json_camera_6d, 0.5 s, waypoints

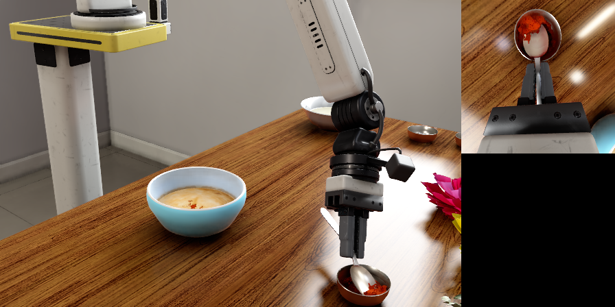R 161 126 661, -10 97 -22, -89 -19 -42, 7. Camera 404, 1 -93 -38
{"arm": {"position": [0.161, 0.126, 0.661], "rotation": [0.450, -0.159, -0.879, -0.888, -0.185, -0.421], "gripper": 0.007}}

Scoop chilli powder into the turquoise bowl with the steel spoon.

{"arm": {"position": [0.161, 0.128, 0.664], "rotation": [0.328, -0.331, -0.885, -0.942, -0.048, -0.332], "gripper": 0.000}}
